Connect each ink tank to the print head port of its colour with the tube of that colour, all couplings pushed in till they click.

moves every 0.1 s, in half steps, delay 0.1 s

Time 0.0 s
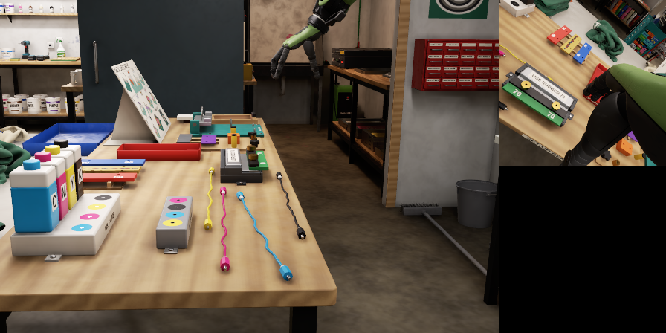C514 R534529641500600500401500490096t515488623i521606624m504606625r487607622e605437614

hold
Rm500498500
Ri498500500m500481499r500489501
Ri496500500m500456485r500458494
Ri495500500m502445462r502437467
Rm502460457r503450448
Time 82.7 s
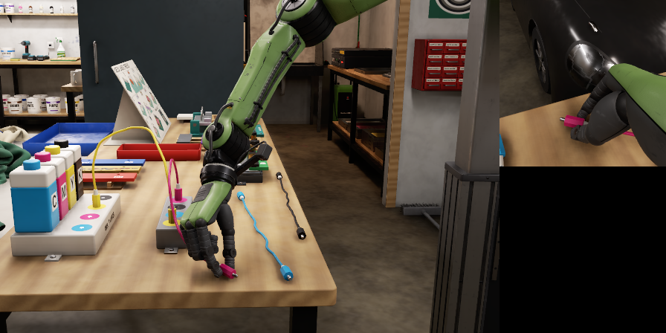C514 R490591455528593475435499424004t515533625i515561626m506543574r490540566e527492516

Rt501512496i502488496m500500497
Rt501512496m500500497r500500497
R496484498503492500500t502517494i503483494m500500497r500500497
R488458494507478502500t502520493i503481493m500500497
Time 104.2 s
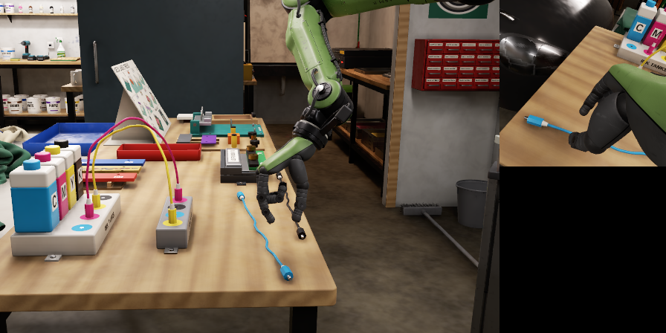C514 R515576479506593465401503490016t515525624i515569625m506544574r490540566e534485556

B472503442
B478503458
R499500496 B485502473
B494502489
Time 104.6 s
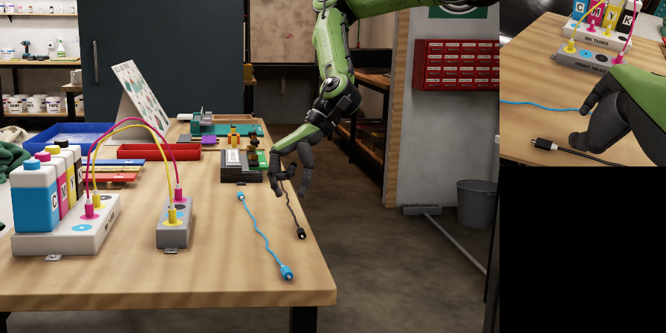C514 R521575512500593464400503507016t515525624i515569625m506544574r490540566e553485585

R499500496
hold
hold
hold
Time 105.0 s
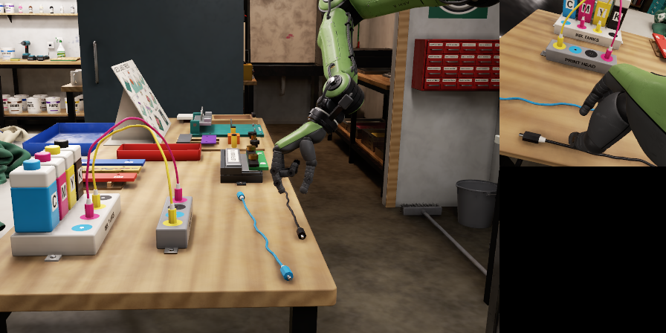C514 R522575515499593465400503510016t515525624i515569625m506544574r490540566e556485588

hold
hold
hold
R502502496497506502500 B500500500
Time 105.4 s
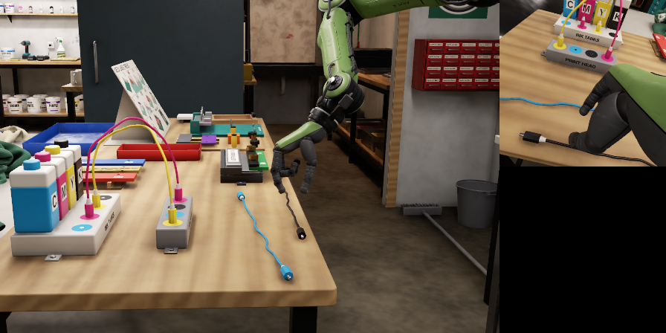C514 R522575515499593464400503509016t515525624i515569625m506544574r490540566e555485588

R506506491492510506500
R510510473481502502500
R509514458471490494500
R504522462467482490500
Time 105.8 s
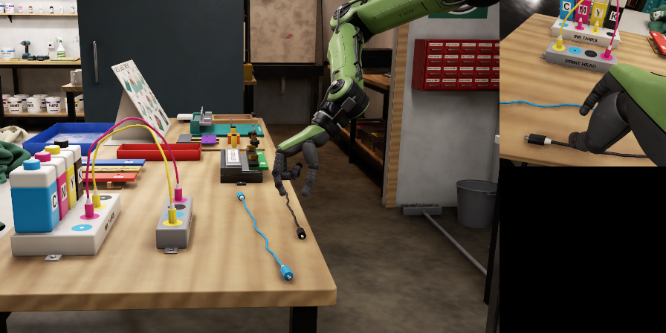C514 R523576512497591459401502513016t515525624i515569625m506544574r490540566e565497592

R502528476470482490500
R503526488474486492500
R505520494479490496500
R503512498487494500500
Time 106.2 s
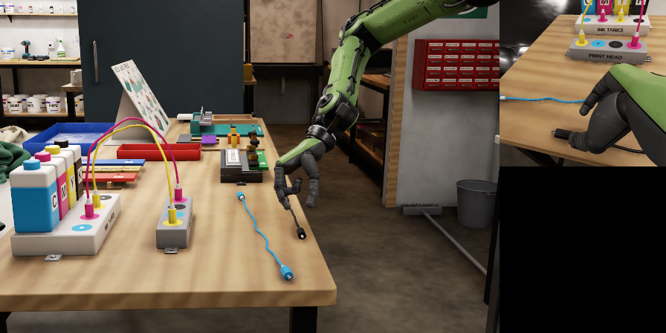C514 R525581506508580441401510500016t515525624i515569625m506544574r490540566e570503593

hold
hold
hold
R501512492495504504500t500501500i500498500
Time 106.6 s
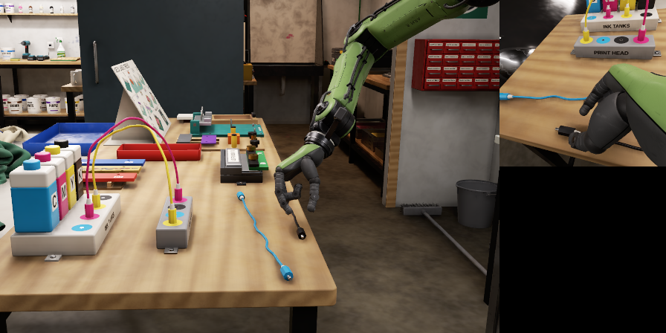C514 R525582505511577437401511496016t515525624i515569625m506544574r490540566e573505593

R504524482492506509500t500506499i500496499r500500499
R506532478494504512500t500501500i500499500r500501500
R504532479500500513500t501507499i501494499m500500499r500500499
R501530484504496512500t500498501i500501501m500500501r500500501
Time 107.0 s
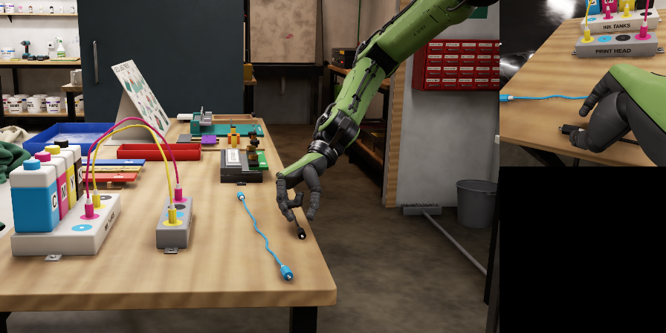C514 R525586503505574433400506498012t515528624i515566625m506544574r490540566e582517591

R502522489506496511500t501507499i501494499m500500499r500500499
R501512494505496506500t499496501i499503501m500500501r500500501
hold
hold
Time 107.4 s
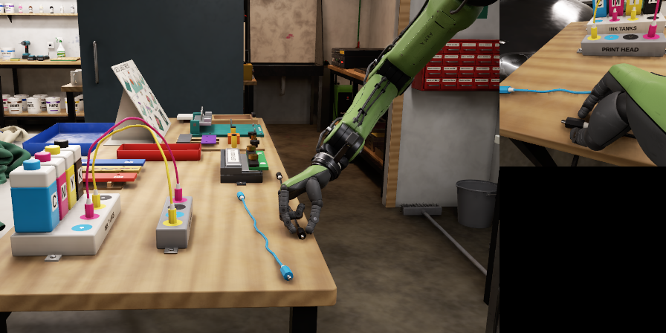C514 R526591500502577436400498496007t516531624i516563625m507543574r490540566e588525587

Rt500498500
Rt500506500i500495500
R500502500t500507500i500494500
R500506500500502500500i501494500
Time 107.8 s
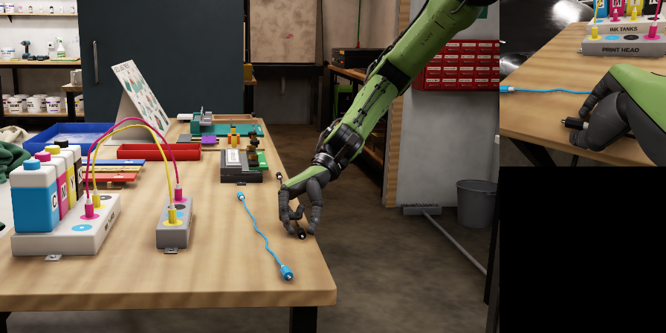C514 R526591500501577436400498496010t515529625i515565626m507543575r490540567e588525587

Rt500506500i501494500
Rt499506500i501494500
Rt499503499i500496499
Rt499507497i501493497m500500498r500500498
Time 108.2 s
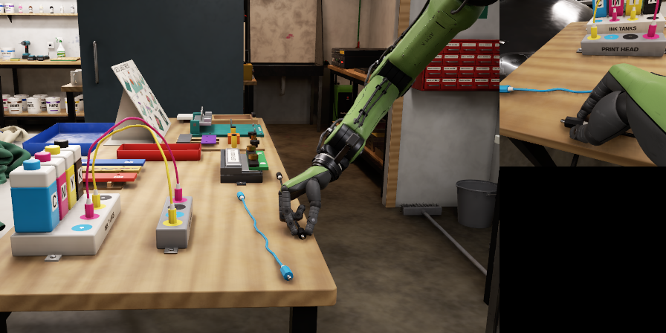C514 R526592500501577436400498496004t516533626i516561627m507543575r490540567e588526587

Rt500511496i502489496m500500497r500500497
Rt500513496i502489496m500500497r500500497
R498498501501498502500t500515495i502487495m500500497r500500497
R497474500506486508500t501520493i503482493m500500497r500500497
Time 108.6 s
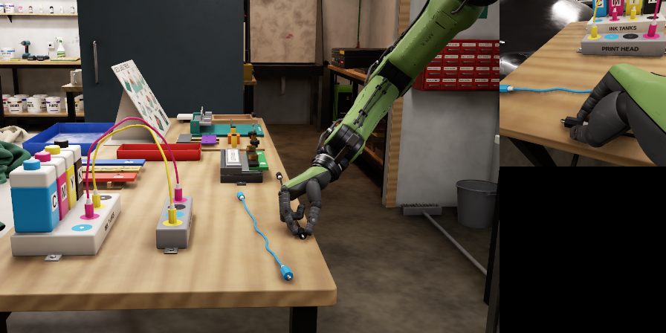C514 R526592500501577436400498496003t517534625i516559625m507544572r490540563e588526587

R496448498512472513500t500517494i502484494m500500497r500500497
R494438492520464520500t500511497i501490497m500500497r500500497
R492444489528464527500t500509497i501492497m500500497r500501497
R488454487531464532500m500500497r500501497
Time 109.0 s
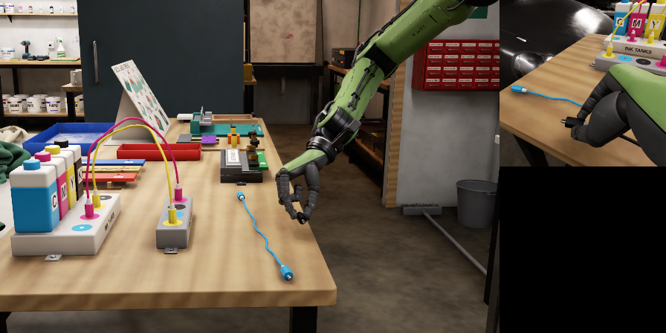C514 R525582500504584445404489476003t516534624i516560625m507544568r490540560e579516591

R486462485531464534500t501509497m500500497
R486468485530466537500m500500497r500501498
R486470488530468537500
R486470488530468537500m500501498r500501499
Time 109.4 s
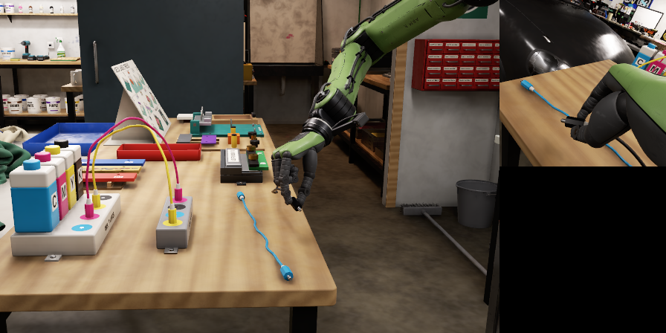C514 R521575498492593465418474449003t516534624i516560625m507544564r490542557e571508591

R487472490530468537500
R487472490532468539500
R487472490532470539500
R487472490530470540500
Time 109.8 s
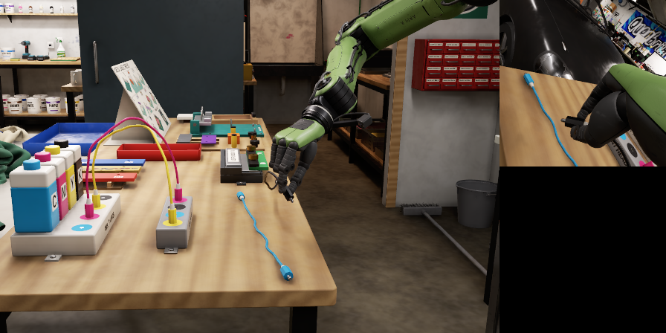C514 R518569496472594482441468426003t516534624i516560625m507545563r490542556e567505589

R486474491532470539500
R481476494532472539500
R468480501533476540500
R438488517533492538500
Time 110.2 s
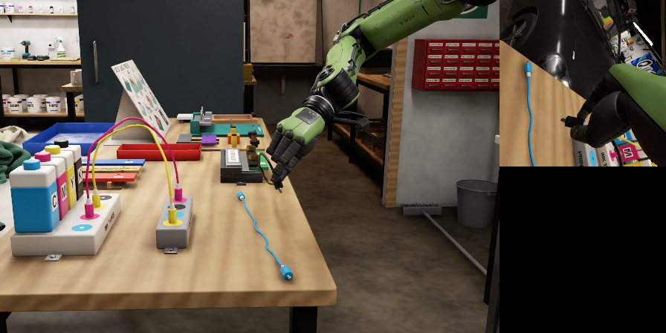C514 R513563495448585495466474409003t516534624i516560625m507545563r490542556e565506588

R408498534532510533500t500510497i501490497r500501500
R390506543528522527500
R384512545524530519500t501512496i502488496
R381516544522534513500t501514495i502486495
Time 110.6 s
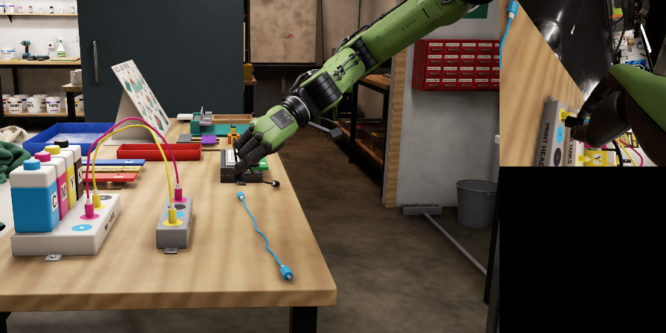C514 R493563503432571517464487408003t516534624i516560625m507545563r490543556e566514584

R383518537522532509500t501516495i502485495
R390522523520528503500t501518494i503483494
R404528509515522496500t501519493i503481493
R441538501509510496500
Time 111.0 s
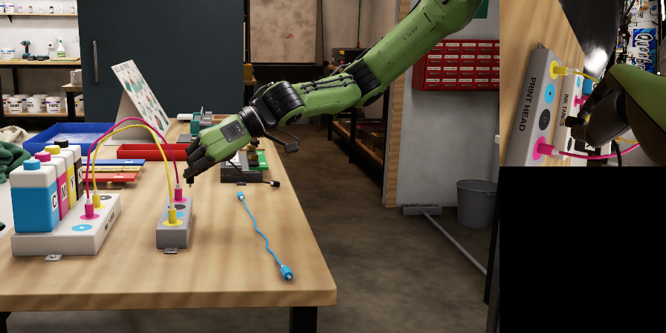C514 R470567511435564541445498417002t516535624i516560625m507545563r490543556e565528567

R477544502503498498500
R498532504
R502512503500498500500t501513495i503486495
Rt500508497i501491497
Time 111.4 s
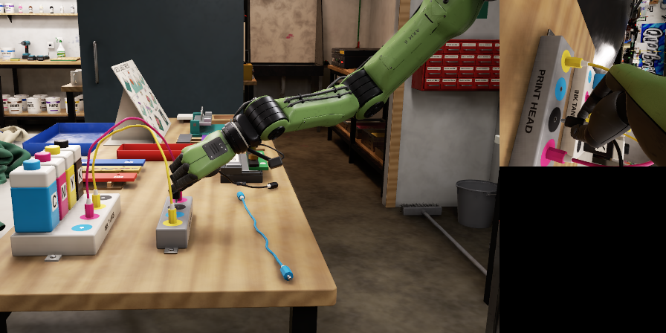C514 R465575511437564543444501417002t516535624i516560625m507545563r490543556e564533558

hold
Rt500509498
hold
R501502502500496503500
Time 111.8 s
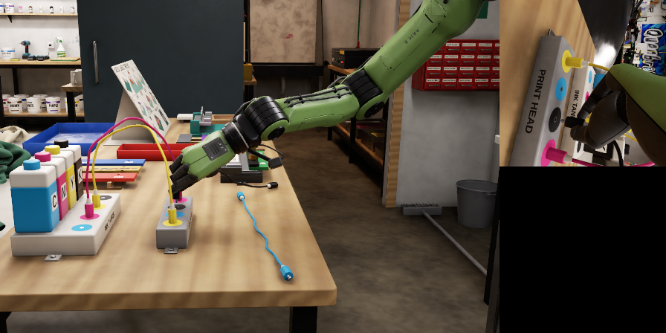C514 R465575511437564544445502417004t516534624i516559625m507545563r490543556e564533558

R503506500501490504500
R504508502501490504500
R501506502500494503500
R501506502
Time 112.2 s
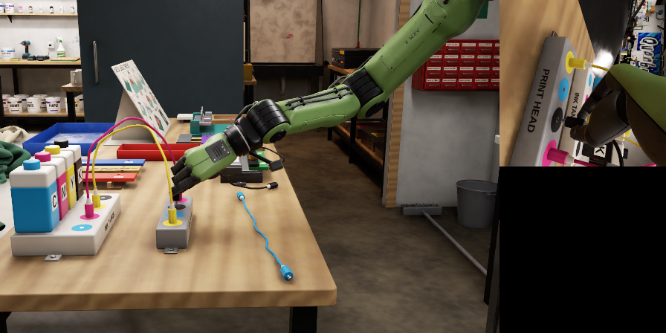C514 R466576511433562540449500414003t516534625i516559625m507545563r490543556e565533559

R502508499500498500500
R502508499
R502506499
hold
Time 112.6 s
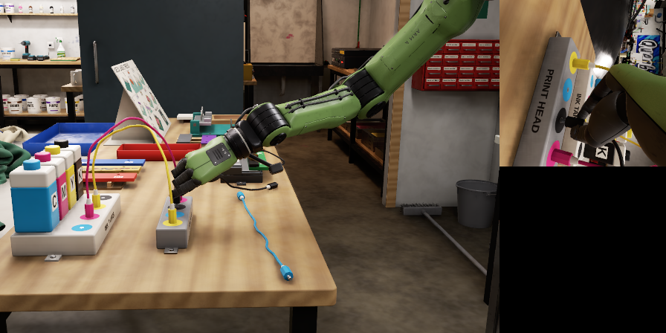C514 R466577511432562539450500413003t516534625i516559625m507545563r490543556e565533560

R500502500
hold
hold
hold
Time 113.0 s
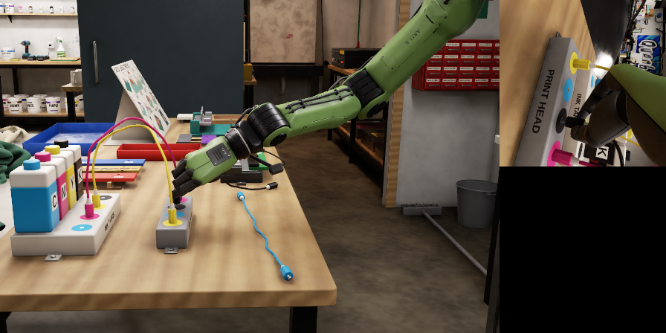C514 R466577511432562539450500413003t516534625i516560625m507545563r490543556e565534559

R500502500t502512496i502490497
R501504502496496501500i502489496
R501508502492494503500t502514495i502487495
R502510503490492503500t502517494i502483494
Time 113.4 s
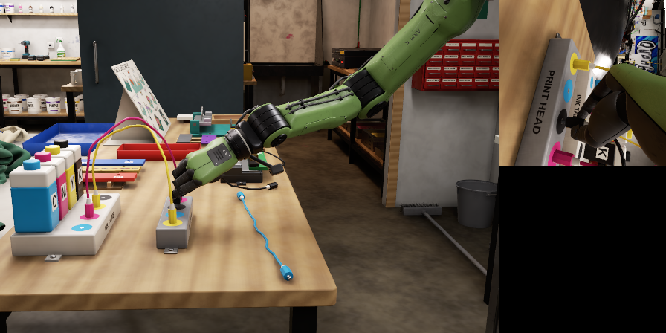C514 R466578511431562537451498413003t516534624i516560625m507545563r490543556e565533560

R502512503490492503500t503520493i503481493
R501510504t504522491i504478491
Rt506524490i505476489
Rt506526489i505473488
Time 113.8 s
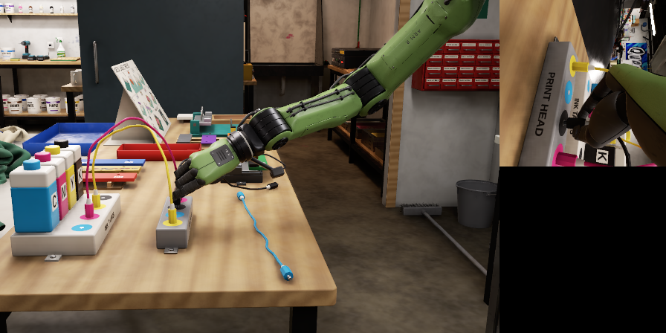C514 R466578511428563531455492411002t514535624i516560625m507545563r490543556e566532563

hold
R500508503499500498500t507530486i506470485
R499512506496496501500t507532484i506467483
R499516508491492502500t508533484i507466482
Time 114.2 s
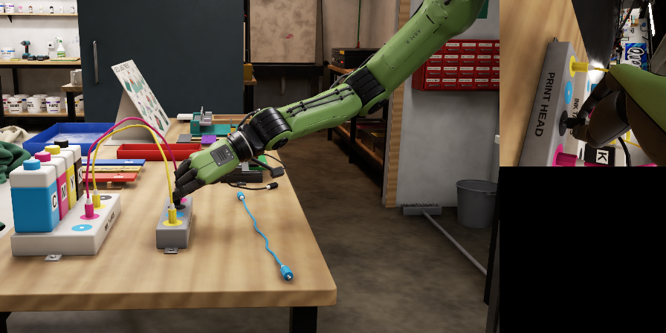C514 R466578511428563530456491411001t514536624i516560625m507545563r490543556e566532563

R502518509487490502500
R502520509488492501500
R500520507493494500500
R498518504
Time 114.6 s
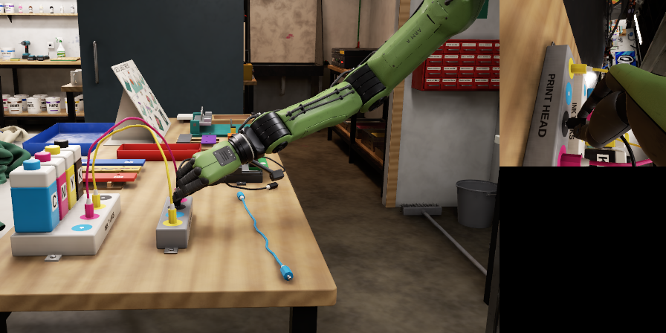C514 R466579512425563520462483409001t513536623i516560625m507545563r490543556e567531566

hold
hold
Rt511532484
hold
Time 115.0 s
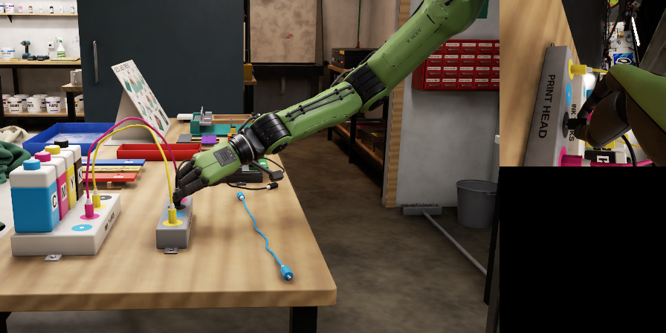C514 R466579512424562519463482409001t512537623i516560625m507545563r490543556e567531566

Rt509525489i505474488
R498512504505504496500t503509497i501490497
R497508502509508496500t500499500i500501500
R494506499511510494500t500498500i500501500
R496504498514510495500t501496500i500502499
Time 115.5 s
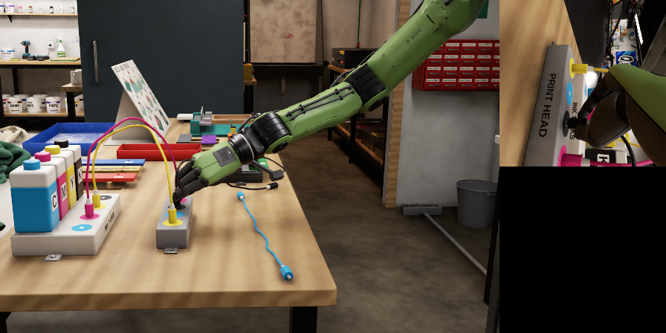C514 R466579512425563523460485409002t511536623i515562626m507545563r490543556e567531565

R498498497512510496500t501497500
R498494497510508497500i500502500
R499488496510508497500
R499482496512510496500t501498500i500500501m500500502r500498504
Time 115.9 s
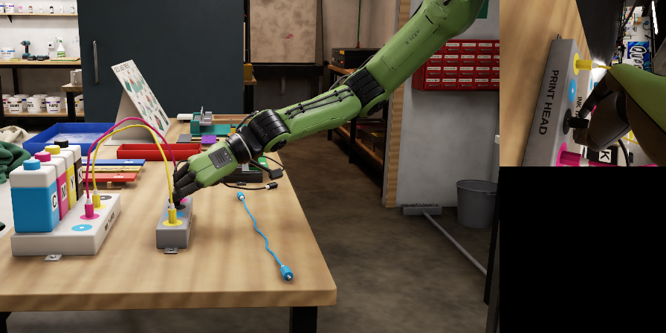C514 R466580512429563532454493411007t512532623i515563625m507545563r490543556e566533562

R499476496508508497500t502498501i500499500m500499507r500497506
R499476498m500499505r500497507
R500484500500502500500t502499501m499499507r500499505
Rm499500505r500500504
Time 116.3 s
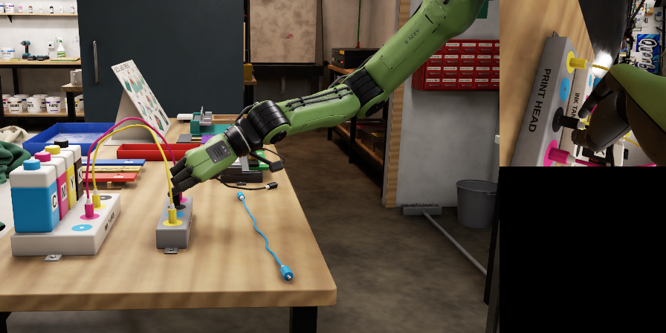C514 R465575512432562540449500414009t514530624i515564625m507544568r490540562e565533560

R500500500500500500500m500500505
Rm500500502
Rm500500502
hold
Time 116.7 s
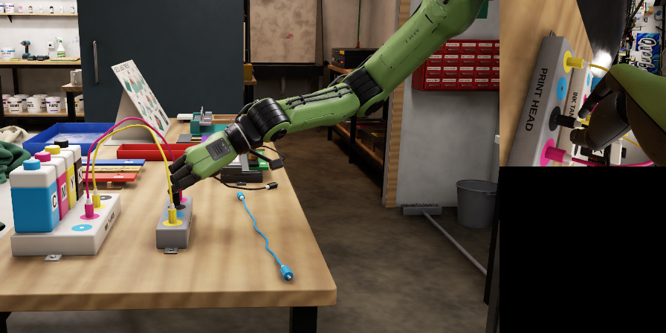C514 R466575512432562540449500414009t515530624i515564625m506543573r490540566e565533560

R498498501t500505500i500495500
R496498501500502500500
R494498502t500505500i500495500
Rt500504499i500496499m500500499
Rt500508498i501492498m500500497r500500498
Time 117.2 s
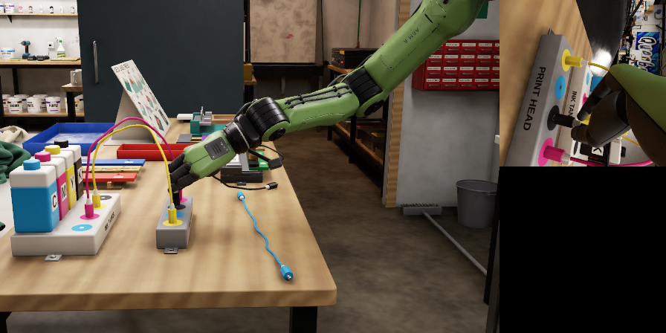C514 R465574512433562540448500414002t515534625i516559626m506543574r490540566e564532560

Rt500501500i500498500m500501500r500500501
Rt501505499i501495499m500500499r500500499
Rt501509497i502491497m500500497r500500497
Rr500500497
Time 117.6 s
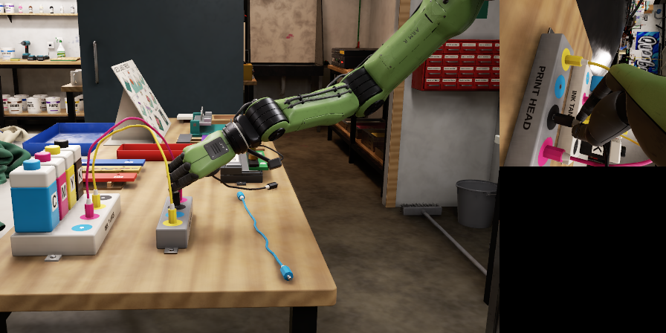C514 R465574512433562540448500414000t515536624i516556625m506544573r490540565e564532560

Rt501506498i501494498m500500497r500500497
Rt500504499i500496499m500500497r500500497
Rt500508498i500493498m500500497
R502502499t501511497i502490496m500500497r500501497
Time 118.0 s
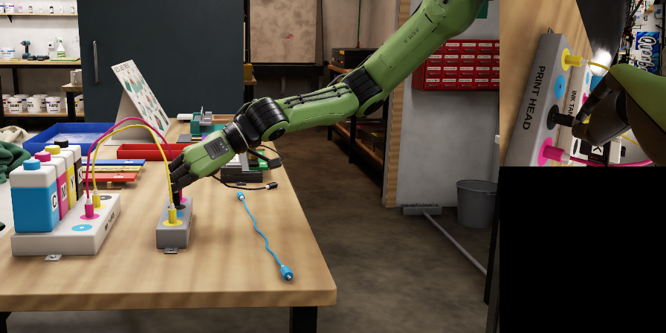C514 R465574512433562540448500414000t515537624i517556625m506544569r490540561e564532560

R502504499i502489496m500500497
R503504498500498500500t501511496m500500497r500501498
R503506498r500501498
R504508499500498500500m500501498
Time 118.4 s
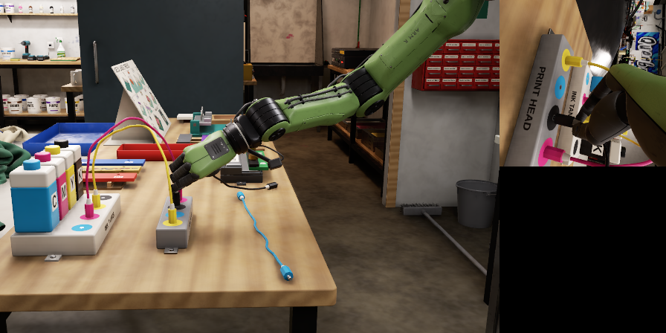C514 R465574512432562540449500414000t515538624i516555625m506544565r490541558e564533560

R504510502497498500500
R502512503494496502500r500501499
R502514506492494503500
R502518509491494502500
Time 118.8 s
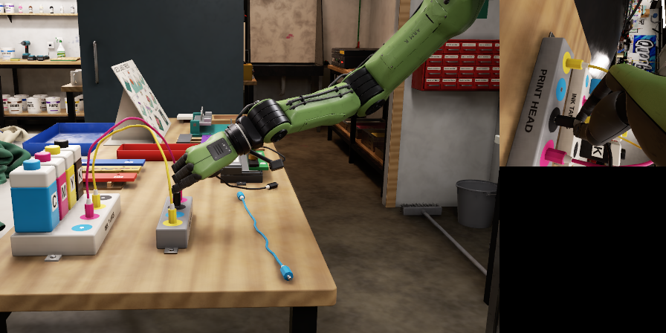C514 R466575511431562537451497413000t514538624i516556625m507545563r490542556e565532561

R500520510493496500500
hold
hold
hold
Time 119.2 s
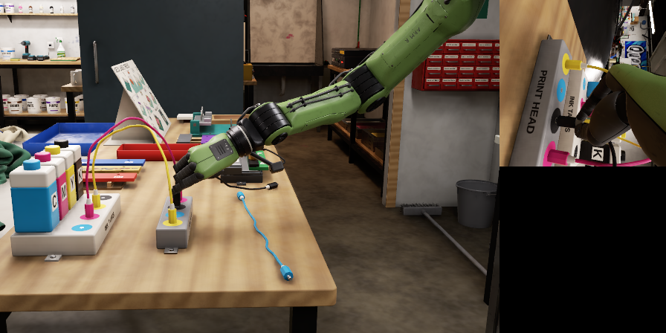C514 R466575512428562531454492411000t512539623i516556626m507545563r490543556e566531564

R500520507497498500500t504512496i502486494
R500524510494494499500t505519493i504479491
R501528512491492502500t506519493i504478491
R501532514490492500500t506519493
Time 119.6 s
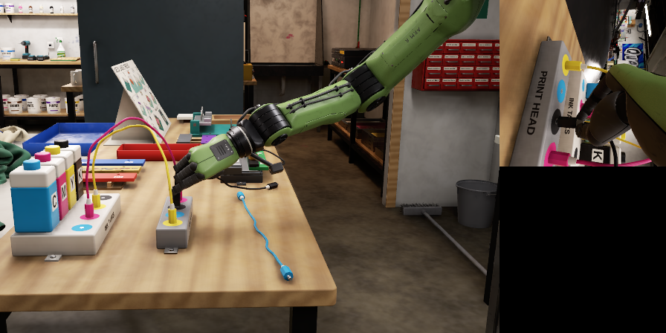C514 R466576512427562528456489411000t511540623i516557625m507545563r490543556e566531565

R501532514493496498500i504477490
hold
R500528513
hold
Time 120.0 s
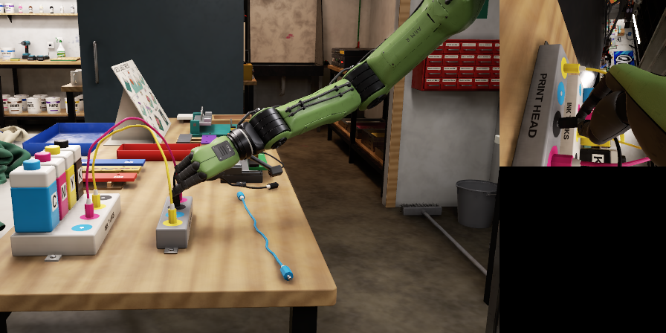C514 R466576512424562521461483409000t510543622i517559626m507545563r490543556e566530566

hold
R502530516
R503530518502500496500
R504530519
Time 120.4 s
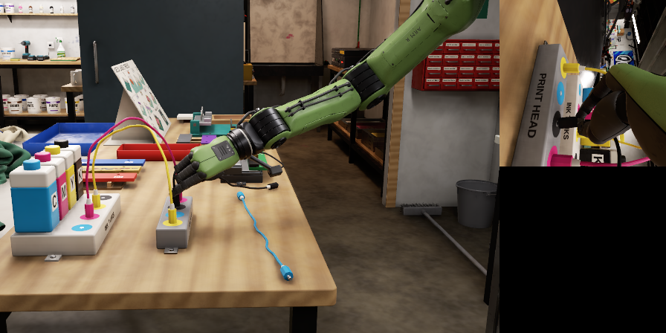C514 R465576512424562521461483409000t510543622i517559626m507545563r490543556e566530566

R504532519
hold
hold
hold
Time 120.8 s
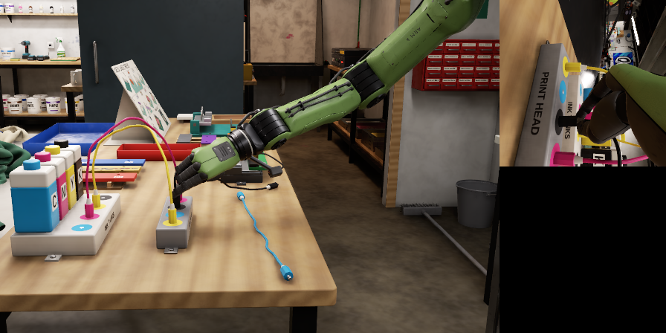C514 R466577512424562519462482409000t511544622i517560627m507545563r490543556e566529567

hold
hold
R499510506517516492500t506514494
R503494498529524488500t505506497i501483493m500499503r500499502
